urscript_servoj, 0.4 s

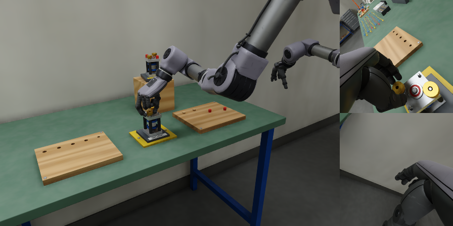R joints 20 0 75 163 55 -172, 612 -204 945, 5 -22 -97, 99 -12 7, 96, tips 15 -12 123, 26 105 124, 5 106 125, -16 106 122, -40 102 103. L joints 4 25 85 -11 -93 95, 403 545 972, 1 -1 -100, 14 -99 1, 28, tips 15 -25 124, 22 -69 126, 5 -68 125, -11 -40 66, -27 -38 59. Torso joints 644. Base. Camera -517 721 1365, 88 -25 -40, -28 -96 -3
servoj([0.3477, -0.0002, 1.3089, 2.8390, 0.9674, -3.0061]) # right
rq_move(0) # right
set_thumb([0.015, -0.012, 0.123]) # right
set_index([0.026, 0.105, 0.124]) # right
set_middle([0.005, 0.106, 0.125]) # right
set_ring([-0.016, 0.106, 0.122]) # right
set_little([-0.040, 0.102, 0.103]) # right
servoj([0.0777, 0.4345, 1.4895, -0.1985, -1.6275, 1.6584]) # left
rq_move(180) # left
set_thumb([0.015, -0.025, 0.124]) # left
set_index([0.022, -0.069, 0.126]) # left
set_middle([0.005, -0.068, 0.125]) # left
set_ring([-0.011, -0.040, 0.066]) # left
set_little([-0.027, -0.038, 0.059]) # left
set_torso([0.644])
set_base([0.000, 0.000, 0.0000])

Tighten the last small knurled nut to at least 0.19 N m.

servoj([0.3462, 0.0010, 1.3103, 2.8415, 0.9688, -3.0070]) # right
servoj([0.2903, 0.3892, 1.2323, -0.1895, -1.8861, 2.0532]) # left
rq_move(181) # left
set_thumb([0.015, -0.025, 0.125]) # left
set_ring([-0.011, -0.040, 0.065]) # left
